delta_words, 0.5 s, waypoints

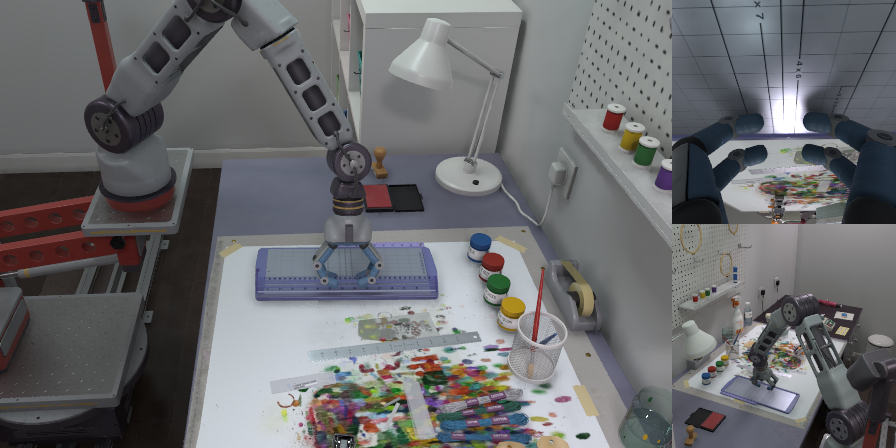R 36 832 911, 1 93 -37, 100 0 3, 36, tips 18 -26 131, 18 26 131, -18 26 130, -18 -26 131. Base. Camera 853, 1 60 80, 100 -2 0

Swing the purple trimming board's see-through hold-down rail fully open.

R right 1 up 20 near 24 tipaway 0 close 1t500500500i500499500m500499500r500501500 B500500500
